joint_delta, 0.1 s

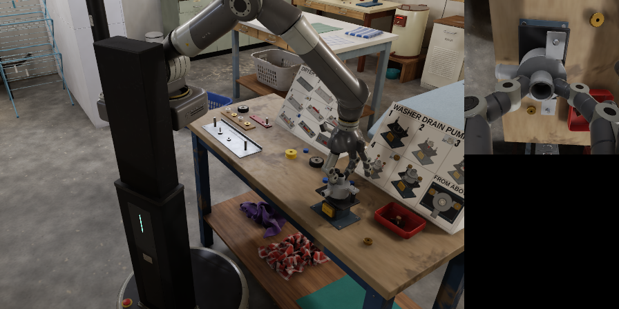R joints 93 48 21 92 -36 51 -52, 179 -585 153, -1 0 -100, 91 -40 -1, 23, tips 0 -25 175, 30 95 176, 0 22 177, -30 95 177. Torso joints 924. Base. Camera -867 -898 866, 70 49 -51, 56 -83 -2

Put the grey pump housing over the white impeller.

R498507497499500491504485t500522491i500500500m500467484r500500500
